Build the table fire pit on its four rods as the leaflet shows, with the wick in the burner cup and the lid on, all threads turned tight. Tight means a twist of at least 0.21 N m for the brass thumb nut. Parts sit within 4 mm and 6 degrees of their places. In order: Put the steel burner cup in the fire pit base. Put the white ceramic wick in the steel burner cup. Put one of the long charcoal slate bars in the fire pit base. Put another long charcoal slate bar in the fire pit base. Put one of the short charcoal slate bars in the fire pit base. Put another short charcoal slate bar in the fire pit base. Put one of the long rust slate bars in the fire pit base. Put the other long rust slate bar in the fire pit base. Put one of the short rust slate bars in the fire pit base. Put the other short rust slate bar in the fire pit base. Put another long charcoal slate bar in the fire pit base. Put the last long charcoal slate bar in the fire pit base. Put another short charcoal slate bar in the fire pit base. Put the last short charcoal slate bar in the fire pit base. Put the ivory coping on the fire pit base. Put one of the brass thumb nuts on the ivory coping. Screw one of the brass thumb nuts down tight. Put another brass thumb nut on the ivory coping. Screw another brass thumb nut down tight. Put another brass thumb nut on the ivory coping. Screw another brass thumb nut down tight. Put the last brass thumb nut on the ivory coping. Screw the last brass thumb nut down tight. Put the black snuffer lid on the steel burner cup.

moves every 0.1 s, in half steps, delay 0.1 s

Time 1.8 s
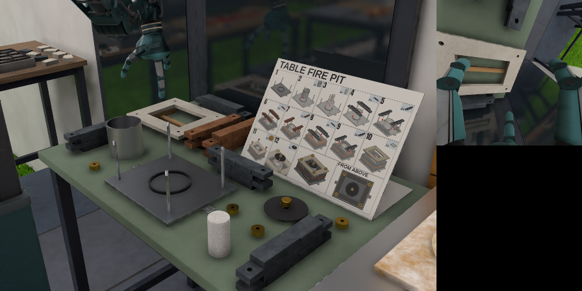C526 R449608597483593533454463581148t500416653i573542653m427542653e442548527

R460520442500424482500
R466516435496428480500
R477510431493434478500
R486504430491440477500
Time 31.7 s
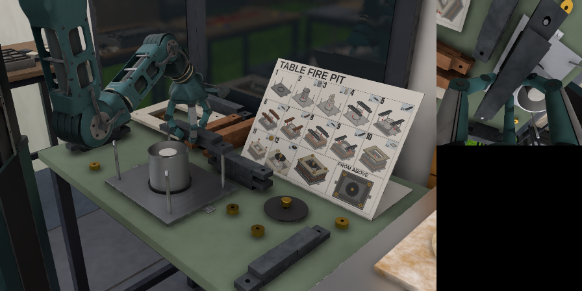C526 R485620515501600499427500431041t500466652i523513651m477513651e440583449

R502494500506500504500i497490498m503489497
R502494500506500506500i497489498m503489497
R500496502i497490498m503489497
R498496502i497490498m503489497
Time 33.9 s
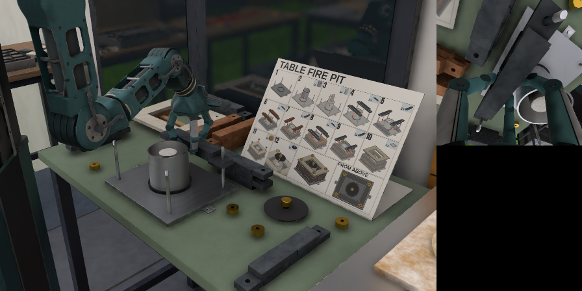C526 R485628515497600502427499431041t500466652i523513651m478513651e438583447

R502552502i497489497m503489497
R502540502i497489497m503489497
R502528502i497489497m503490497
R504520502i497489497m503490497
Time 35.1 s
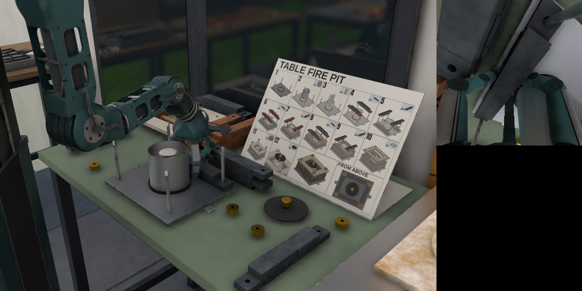C526 R485644515498600502427500431046t500463652i525514651m475514651e438583446

Rt500494500i511506501m489506501
R500496500t500498500i508505501m494504501
R498478498t500501500i501501501m499500501
R500452498500502500500t500502500i498499500m502499500
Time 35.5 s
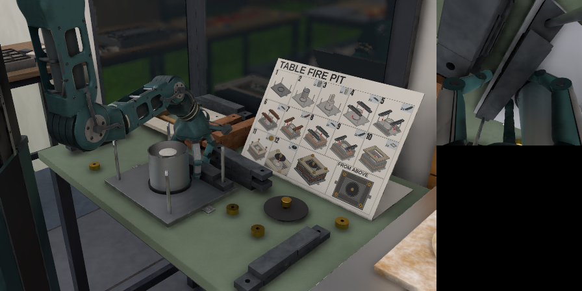C526 R485643516498600503427500431069t500457652i537521652m464521652e438583446

R508426494498510500500t500503500i496498500
R524412487498520500500t500503500
R545414475498538502500
R565426462498556502500t500497500i503502500m497502500
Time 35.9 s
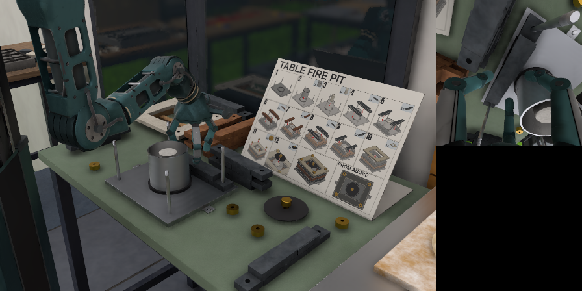C526 R487630514498600502423500436064t500460653i535520653m465520652e439583447

R575444452498568502500t500495500i505503500m496502500
R579460446496572500500
R579472438496574500500
R575480434496574500500
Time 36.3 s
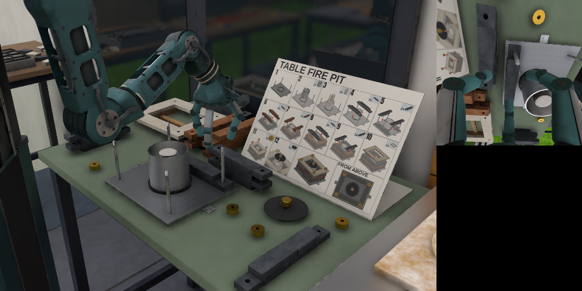C526 R500618507498600503405499470070t500457652i537522653m463521652e444582453

R570486428496574500500
R568490424496574500500
R564494418498574500500
R560496417498574500500
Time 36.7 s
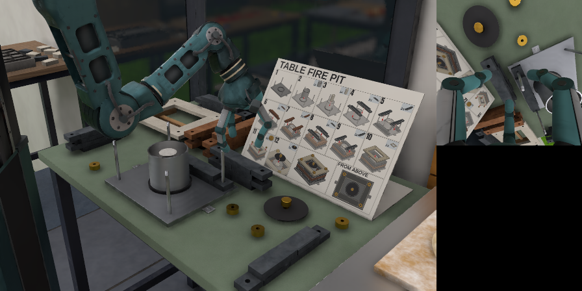C526 R516614491498600502404498529072t500455652i539522653m462522652e452581457

R554498411496572500500
R550500409496572500500
R544502405496572498500
R540506401498574498500
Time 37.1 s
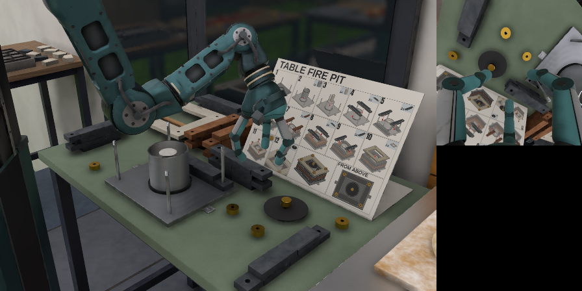C526 R528613472499600502432498573072t500455652i539522653m462522652e461579457

R534510397498574500500
R528516395498572500500
R522522397498570500500
R516532398498568500500
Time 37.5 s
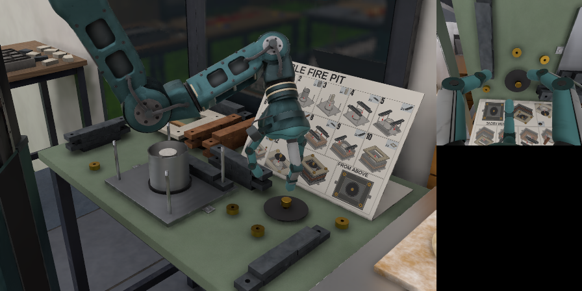C526 R535616451500600501478499598072t500455652i539522653m462522652e470576453

R510548406498562500500
R504560422498552500500
R501562450498534500500
R501554474498518498500
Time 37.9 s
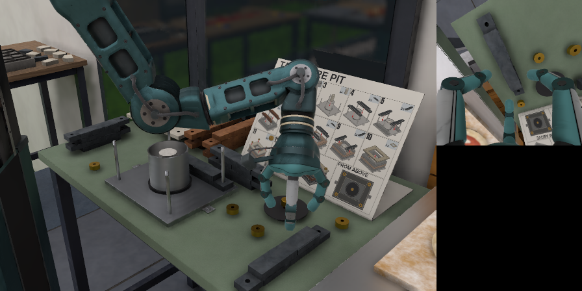C526 R537625432500600501523499597072t500455652i539522653m462522652e476574446

R500532492
hold
hold
hold
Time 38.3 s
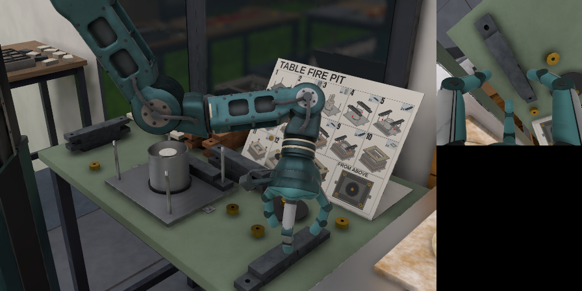C526 R537632428501600500531500595073t500455652i539522653m462522652e477573445

R500526500
R498552502500498502500
R496560502
R498550502t500503500i497499500m502499500
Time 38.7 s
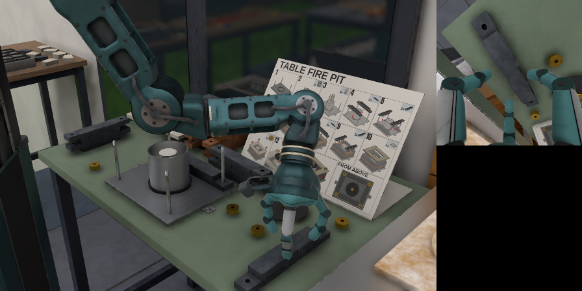C526 R537637429500600500530500595073t500455652i539522653m462522652e477573445

R498540502t500508500i493496500m507496500
R498530502t500512500i489494500m510494500
R498516502t500512500i489494500m510494500
R498506502t500511500i489494500m510494500
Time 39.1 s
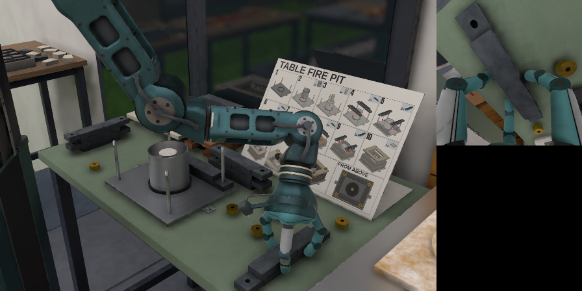C526 R537646429500600500529500596059t500463653i533519653m467519652e478573445

R498502504t500502499i498499499m503499499
Rt500506497i492495496m508496497
Rt500511495i485492493m513492494
R498500502
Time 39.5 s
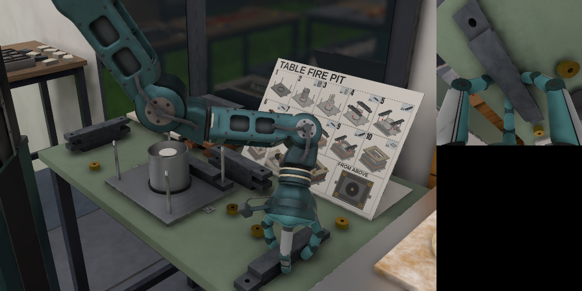C526 R537647429500600500530500596049t500467653i529517653m472516653e478573446

Rt500512496i482490493m515492494
Rm514492495
Ri483490493m513493495
Rm513494495
Rm512494495
Rt500509497m512495495
R500496500m512495496
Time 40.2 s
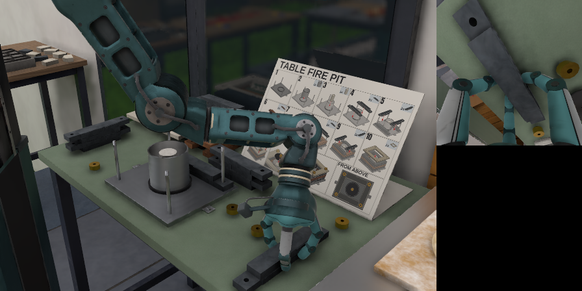C526 R537647429500600500530500596043t500472651i529517652m476514651e478573446

R500480500m512495496
R498458500i482489493m512496496
R498426500m512496496
R492402500500496500500m511497496
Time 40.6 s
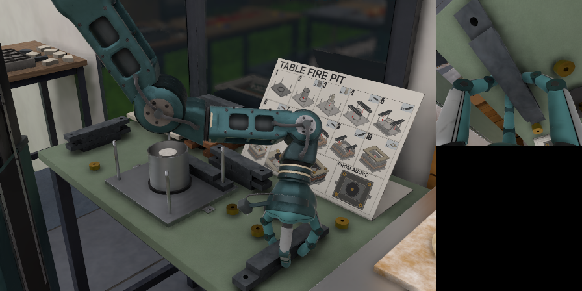C526 R537644429500600500529500596042t500473651i529517653m477514651e477573446

R484394500500486498500m511497496
R470396501500478498500m511498496
R452406501500466500500t501506498m512498496
R440416501500456500500t501506498i481488492m512499496
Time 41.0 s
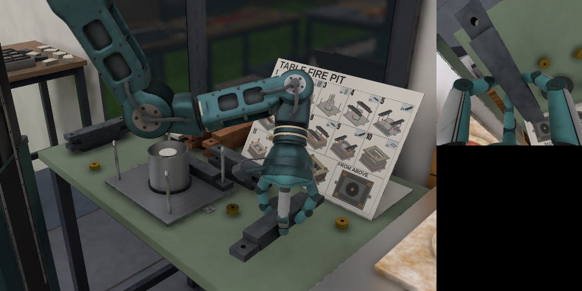C526 R533624429501600500521500598042t500474651i530517653m477513651e471576446

R428436504500446500500t501506498m512499496
R424452504500444502500t501506498m512500496
R430470504500448502500t501506498i481488492m512500496
R442484503500456502500t501506498i481488492m512500496
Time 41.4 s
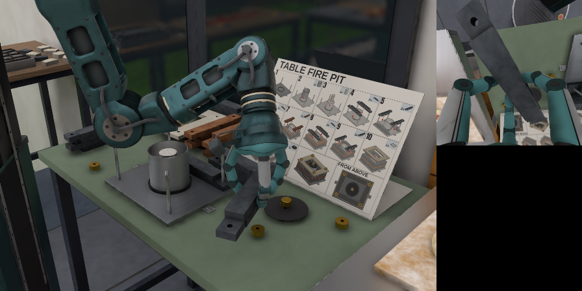C526 R521612430501600500491500600042t500473651i530517653m477513651e456581446

R456492503500466502500t501506498i481488492m512500497
R468496503500476500500t501506498i481488492m511501497
R484496502500486500500t501506498i481488492m511501497
Rt501506498m512501496
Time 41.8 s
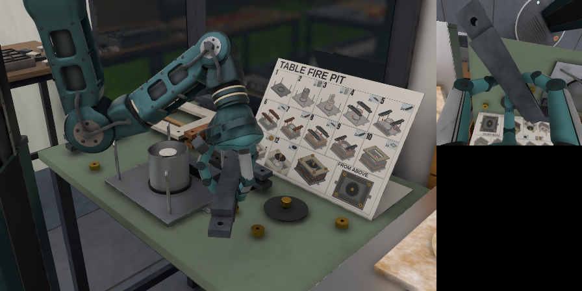C526 R509609431500600500461500592042t500473651i530517653m477513651e444583445

Rt501506498i481488491m512502496
R500498500t501505498i481488491m512502496
Rt501505498i481488492m512502497
Rt501505498i481488492m512503497 B498500505
